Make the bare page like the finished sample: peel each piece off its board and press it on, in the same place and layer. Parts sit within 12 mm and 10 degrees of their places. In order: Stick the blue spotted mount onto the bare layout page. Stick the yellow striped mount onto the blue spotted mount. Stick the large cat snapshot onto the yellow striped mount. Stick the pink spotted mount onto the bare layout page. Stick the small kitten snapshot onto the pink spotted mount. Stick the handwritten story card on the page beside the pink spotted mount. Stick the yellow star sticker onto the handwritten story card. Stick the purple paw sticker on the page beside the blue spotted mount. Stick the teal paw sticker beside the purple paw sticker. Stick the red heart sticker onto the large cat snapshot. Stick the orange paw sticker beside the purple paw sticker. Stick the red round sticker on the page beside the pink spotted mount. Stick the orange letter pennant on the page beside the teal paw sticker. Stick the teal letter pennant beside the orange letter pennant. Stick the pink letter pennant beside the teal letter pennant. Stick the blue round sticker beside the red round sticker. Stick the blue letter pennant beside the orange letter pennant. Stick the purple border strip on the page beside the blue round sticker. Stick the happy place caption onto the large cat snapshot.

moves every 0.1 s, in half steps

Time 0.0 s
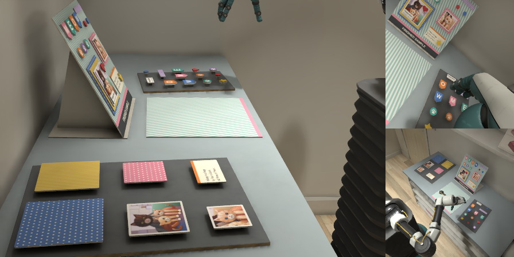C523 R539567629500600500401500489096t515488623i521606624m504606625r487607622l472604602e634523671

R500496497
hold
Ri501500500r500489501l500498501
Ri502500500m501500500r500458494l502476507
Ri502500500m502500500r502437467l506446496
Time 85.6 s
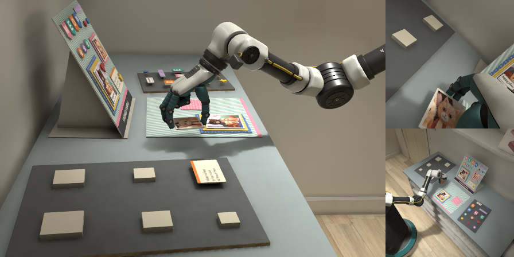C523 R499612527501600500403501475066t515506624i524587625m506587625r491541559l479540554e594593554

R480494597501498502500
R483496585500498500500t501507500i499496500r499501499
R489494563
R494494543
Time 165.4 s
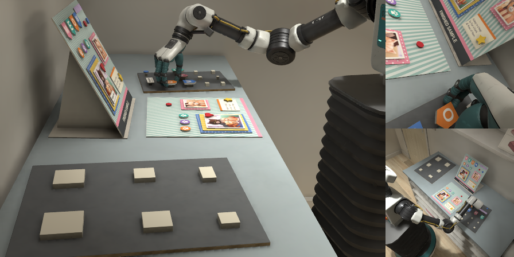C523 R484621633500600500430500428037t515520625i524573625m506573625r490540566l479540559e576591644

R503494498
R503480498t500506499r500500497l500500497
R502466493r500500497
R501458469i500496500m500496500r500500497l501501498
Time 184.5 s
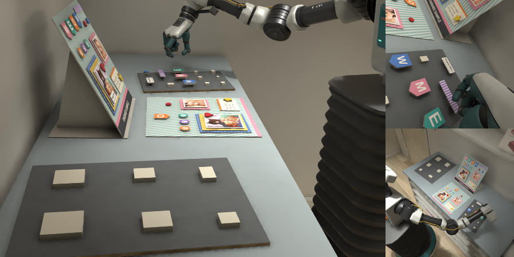C523 R489610670500600500430500428026t516519607i516575608m506544574r490540566l479539560e576573656

R505494496
hold
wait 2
Rt500500501i500501502m500500501
Rt501496508i500507510m499501512
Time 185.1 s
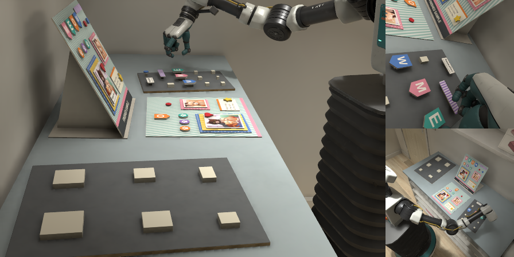C523 R489610670500600500430500428027t516518608i516576610m506544575r490540566l479539560e576573657

Rt501486515i502518516m498514535
Rt501476515i505525513m499537546
Rt500475508m501557536
Rt499484501i505507500m502546515
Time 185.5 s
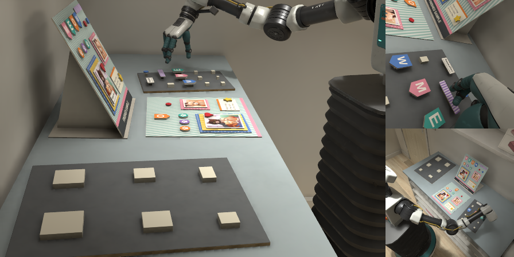C523 R489610670500600500430500428089t517492624i521603625m505590626r490540566l479539560e576573657

Rt498493499i504503499m502527502
Rt498497499
hold
Rt499504501i500501500m500499500
Rt500517502i500491500m500489500
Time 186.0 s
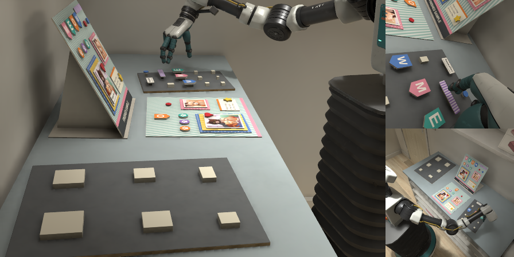C523 R489610670500600500430500428096t515489623i524602626m507606626r490540566l479539560e576573657

hold
Rt500512500i500491499m500489499
Rt500508499i500491499m500489499
Rt500510500i500489500m500488500
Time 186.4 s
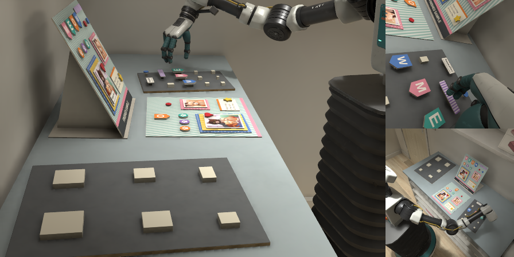C523 R489610670500600500430500428068t515506625i523589625m507591625r490540566l479539560e576573657

Rt500505500i500489500m500488500
Rt500504500i500495500m500495500
Rt500503500i500497500m500496500
hold
Rt500502500i500497500m500497500r500500499
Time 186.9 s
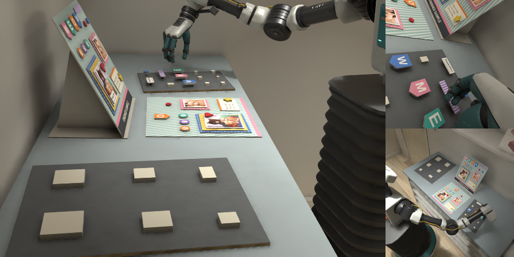C523 R489610670500600500430500428048t515515625i523577625m507578625r490540566l479539560e576573657

Rt500500499i500499500m500499500r499500500
Rt500501500
R505504496i500501500r500500501
R506514498
R506528498
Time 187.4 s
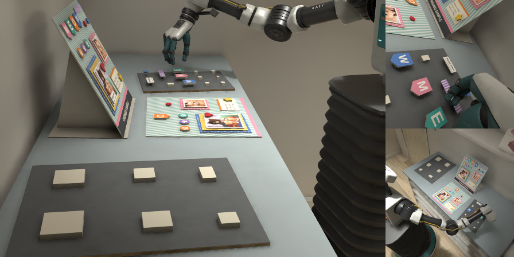C523 R489613670500600500430500428048t515516625i523578625m507578625r490540566l478539560e576574657

R506540498499500498500t500502500i500498500m500498500
R505540496t500504500r500500499
R503528498t500501500i500499500m500499500r500501500
R503516498
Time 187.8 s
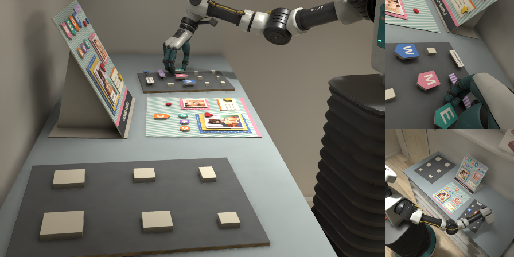C523 R489621670501600499430500428044t515518625i523576625m506576625r490540566l479539560e576576655

hold
hold
Rt500502500i500497500m500498500r500499500
Rt500505500i500495500m500495500
Ri500495500
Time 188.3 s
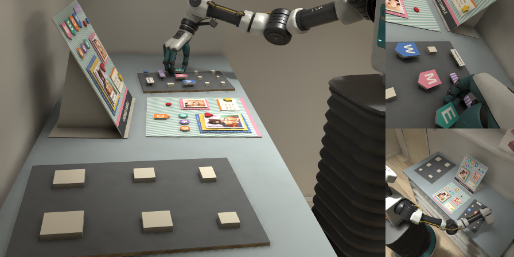C523 R489621670501600499430500428042t515518625i523575625m506575625r490540566l479539560e576577655

Rt500505500i500495500m500495500
Rt500502500i500499500m500499500
Rt500507498i500498499m500497499r500501498l500501498
Rt500509498i500497499r500500497l501500497
R504484499r500500497l501501497
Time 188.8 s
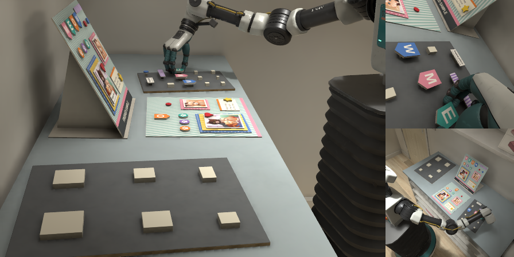C523 R489621670501600499430500428036t515522624i524572625m506573625r490540565l479539558e576577655

R505468496t500509499i499495500m500494499r500500497l501501497
R501458476r500500497
R501460446501502502500m500494498r500500497l500500498
R498470417500504500500t501509498i499496499r500500497l500500498
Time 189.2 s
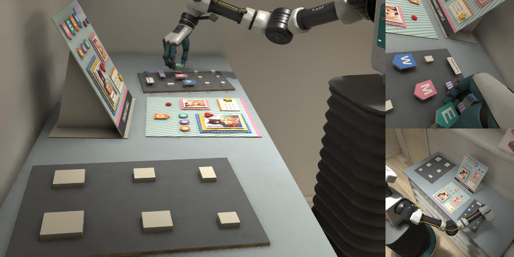C523 R489615665500600500430500428035t515522625i524571626m506572626r490540561l479540555e578577657

R498480397
R496488386500504500500m500495499r500501497l500501498
R496492386500504500500
R496496386498504501500
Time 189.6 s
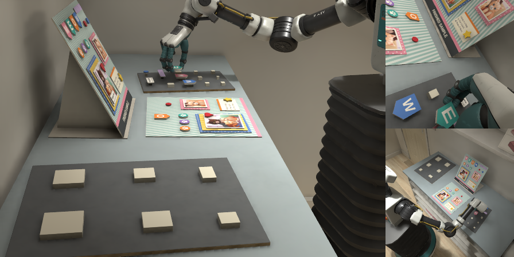C523 R488612642500600500428500430035t516522624i524571625m506572625r490541558l479541552e580584654

R494496387r499501499l500501499
R496496386500504500500
R496496386500504500500
R496496386r500501499
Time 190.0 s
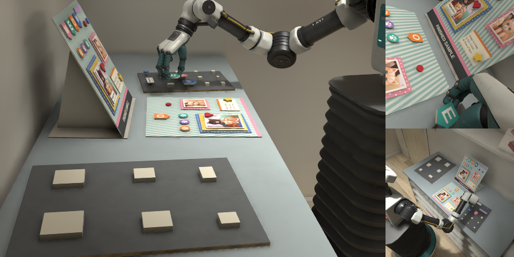C523 R487612619500600500426500433035t516522624i524571625m506572625r490542557l478542551e576594640

R494496387500502500500
R494494387500504500500
R496496388500504500500
R496496386500504500500
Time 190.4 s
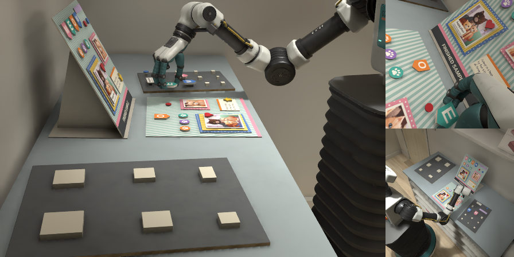C523 R485612595500600499425500434035t516522624i524571625m506572625r490542556l478542551e571602617

R494496387
R494498387500504500500
R494496387
R496496396501504502500
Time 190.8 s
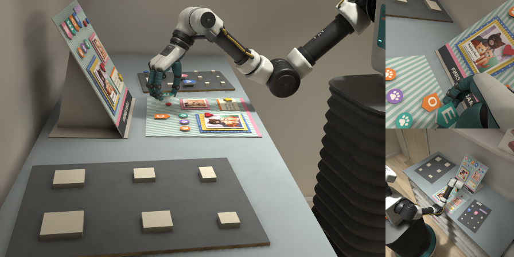C523 R484612572501600499423500436035t516522624i524571625m506572625r490542556l478542551e569603593

R498496404
R499496424
R499496447500502500500
R500496472
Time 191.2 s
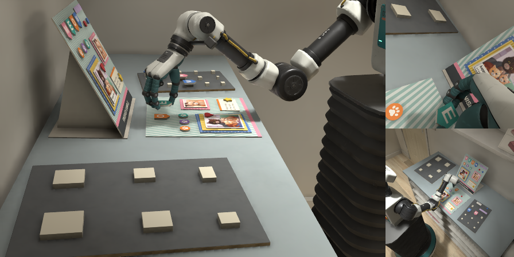C523 R483612555500600500422500438035t516522624i524571625m506572625r490542556l478542551e569601578

R501498489
hold
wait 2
R503496498
R503498498
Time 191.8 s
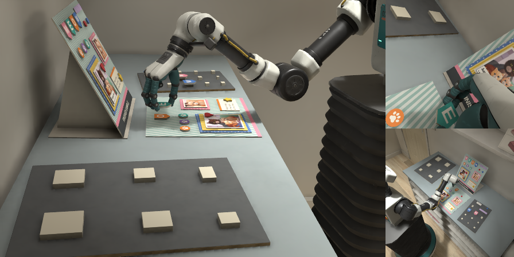C523 R483612554500600500422500438035t516522624i524571625m506572625r490542556l478542551e570600576

R502510499
R500524500501498502500
R500538500
R502542499500498500500
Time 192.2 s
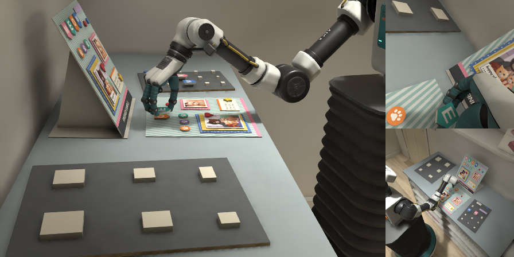C523 R482617554500600500422500437035t516522624i524571625m506572625r490542556l478542551e571602577

R502536499500498500500
R502524499t500505499i500498499m500496499
R504512499t500501500i500499500m500499500
Rt500499500i500502500m500502500
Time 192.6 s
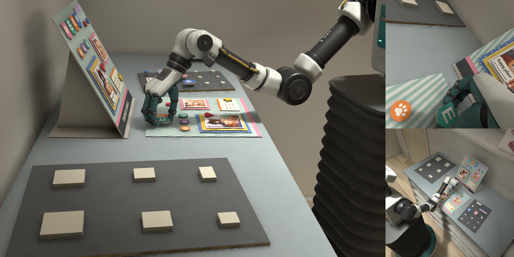C523 R482624554500600500423500437036t515521624i524571625m506573625r490542556l478542551e573604578

Rt500497500i500504500m500504500
Rt500497500
hold
R502494499t500497500i500504500m500502500r500500503l501498502
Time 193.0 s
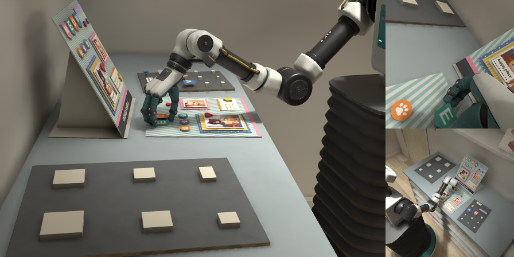C523 R483624554500600500423500437042t515518624i524575625m506576626r490542556l478542551e573604578

R503486500r500499504l500499503
R509480505502500499500i500502500r500500505l500498506
R521482514503500495500r500499504
R529490520507500492500r500500503l500500503
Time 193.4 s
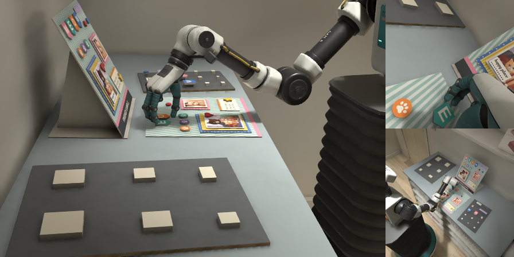C523 R484621556501600501423502437047t515516624i524578625m506578626r490542562l478539557e573604578

R526496520r500500502l501500502
R518500513503500498500r500500502
R511508507
R504512502r500500501l500500501
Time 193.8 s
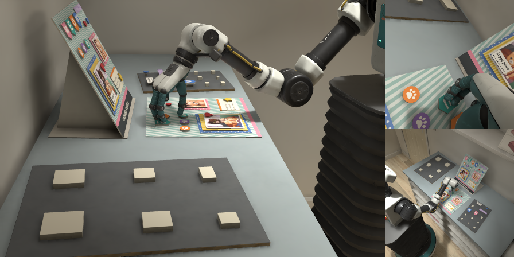C523 R488622559504600504423505437047t515516624i524578625m506578626r490541564l479539559e574606580

R502508499r500499501
hold
Rr500499501
hold
R503502500i500501500
R503488500m500502500
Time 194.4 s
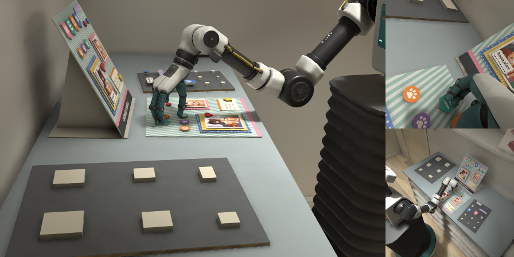C523 R488622559503600503423505437046t515516624i524577625m506577625r490540566l478539559e575606580

R505472509t500499500i499502500
R505458535500498500500
R507458566
R508468593498496501500i501500500
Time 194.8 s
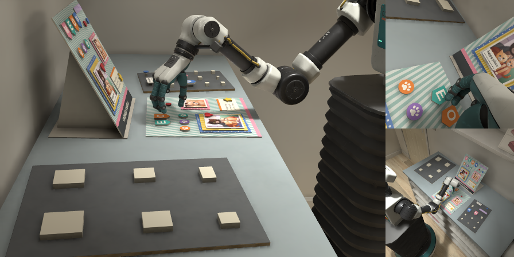C523 R488616566504600503423505436048t515515624i523579625m506579625r490540566l478539559e572605586

R508478606498496501500
R508486613498496501500
R508486613498496501500
R509490611498496501500
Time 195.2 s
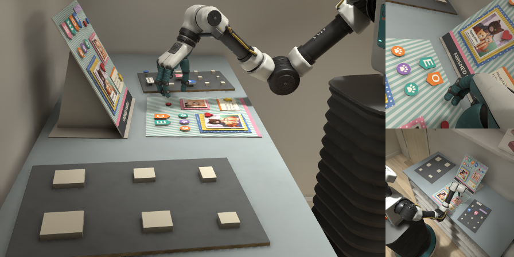C523 R490613590503600502425504434049t515515624i524579625m506579625r490540566l478539559e572605612

R509490611498496501500
R508490613498496501500
R508490613
R508490613498496501500
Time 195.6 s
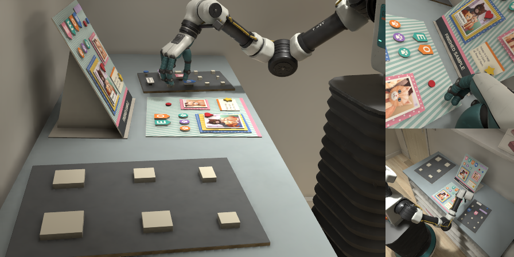C523 R491612613502600502427503432049t515515624i524579625m506579625r490540566l478539559e577597638

R508490613498496501500
R508490613500496503500
R509490608500496503500
R510490599
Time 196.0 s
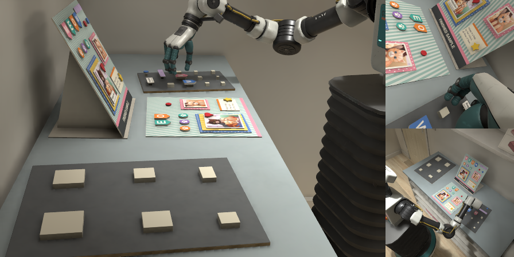C523 R492611637501600501429501429049t515515624i524579625m506579625r490540566l478539559e584584657

R507492586498498501500
R506494562498498501500
R504494540
hold
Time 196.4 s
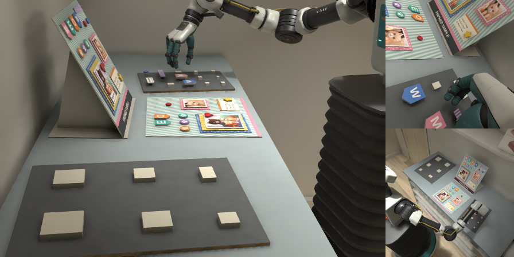C523 R493610652500600500430500428049t515515624i524579625m506579625r490540566l478539559e586577662

R502496503
hold
hold
hold
R504508499
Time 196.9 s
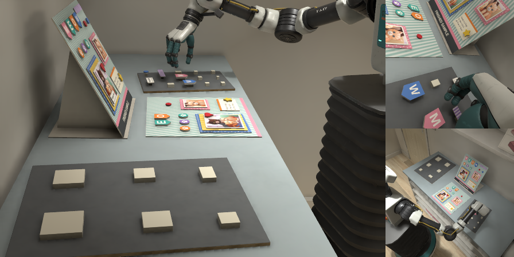C523 R493610653500600500430500428049t515515624i524579625m506579625r490540566l478539559e585577662

R504520499
R504534499
R503542498t500501500
R503538498t500505500i499498500m500498500
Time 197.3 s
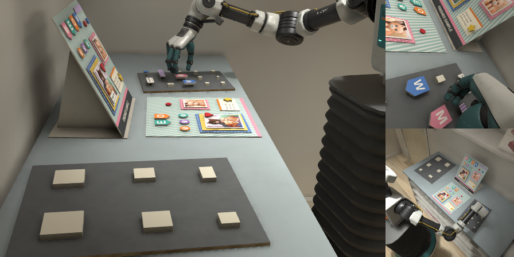C523 R493617653500600500430500428049t515515624i524579625m506579625r490540566l478539559e586579661

R503528498t500502500
R504512499t500504500m500498500
Rt500499500i500501500m500501500
Ri500499500m500499500
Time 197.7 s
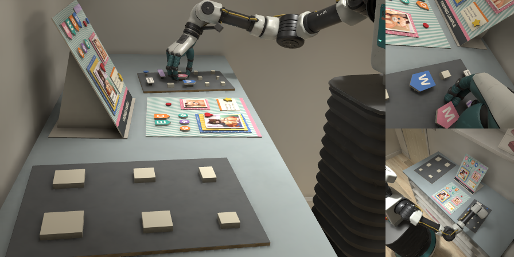C523 R493621653500600500430500428044t515518624i523577625m506577625r490540566l478539559e587581660

Rt500504500i500496500m500495500
Rm500495500
Ri500496500m500495500
Rt500501500i500501500m500501500
Rt500504499i500499500m500498499
Rt500508499i500497500m500496499r500500497l501500497
R503494498
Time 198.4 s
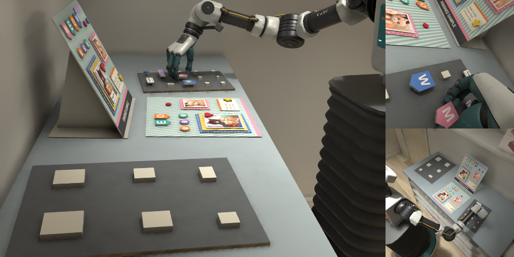C523 R493621653500600500430500428037t515522624i524574625m506574625r490540565l479539559e587581660

R503482498t500508498i500496499m500495499r500500497
R502468493t500508498i500496499m500494499r500500497l501500498
R499458473l501500498
R496460444r500500497l500500498
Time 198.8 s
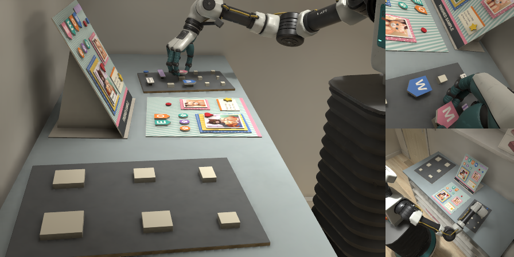C523 R493616651500600500430500428035t515523624i524572625m506573625r490540561l479539555e586580661

R495472417500502500500i499497500r500500497l500500498
R493484398500504500500
R493490391500504500500t501508499r500501498l500501498
R493492391500504500500
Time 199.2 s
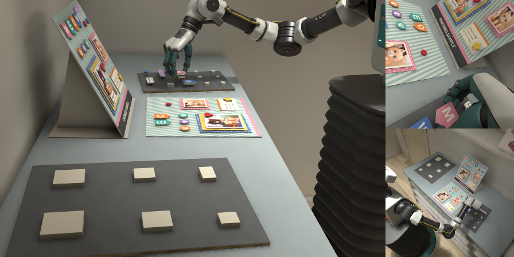C523 R491613631500600500429500430035t515523624i524572625m506573625r490540558l479540553e583588653

R493494391
R493496391500504500500r499501499l500501499
R493496391
R493498391500504500500
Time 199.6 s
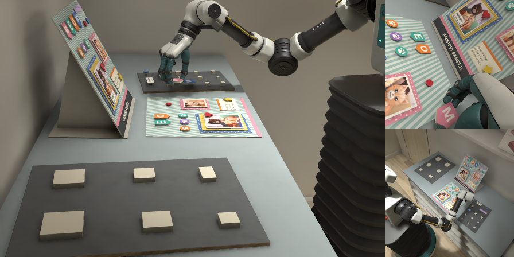C523 R489612609500600500427500432035t516522624i524572625m506573625r490541557l478541552e576599634

R491496389r500501499l500501499
R493496391500504500500
R494496393
R494498393501504502500
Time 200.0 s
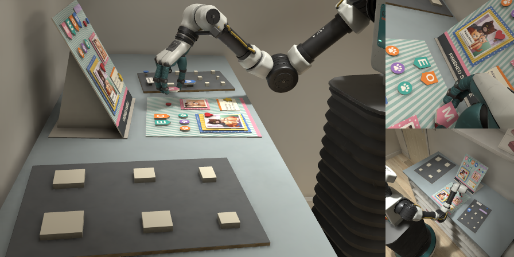C523 R487612586501600500425500434035t516522624i524572625m506573625r490542556l478542551e571605609

R493496391
R493498391500504500500
R493496391
R492496394500504500500
